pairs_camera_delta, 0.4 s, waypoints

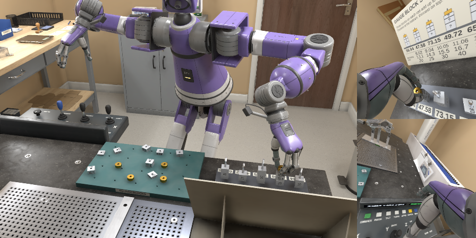R -403 -227 1295, 1 88 48, -73 34 -59, 96, tips 15 -12 123, 21 106 124, 4 106 125, -13 107 122. L 309 144 982, 2 87 49, -44 -43 79, 13, tips 17 -32 124, 24 -59 125, 7 -61 124, -10 -40 59. Camera 695, -1 -87 -48

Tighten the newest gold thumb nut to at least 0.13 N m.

R: position x=+0 y=+0 z=-1 rotation rx=+0.0 ry=+0.0 rz=+0.1 | L: position x=+0 y=+0 z=+0 rotation rx=+0.7 ry=+36.9 rz=+20.9 grip=-12 thumb thumb_x=-2 thumb_y=-12 thumb_z=-4 index index_x=-1 index_y=+6 index_z=-2 middle middle_x=+0 middle_y=+4 middle_z=-2 ring ring_x=+0 ring_y=-1 ring_z=-3
